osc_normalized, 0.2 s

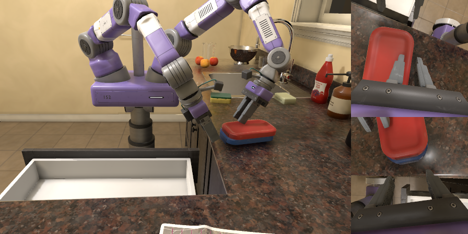R 444 275 950, -10 49 -87, 98 19 0, 70. L 378 390 968, 10 -49 -86, -98 -19 0, 25. Camera 1123 138 1304, -91 3 -41, 3 100 2

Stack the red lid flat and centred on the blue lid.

[0.000, 0.000, 0.000, 0.000, 0.000, 0.000, -0.49, 0.000, 0.000, 0.000, 0.000, 0.000, 0.000, 0.47]
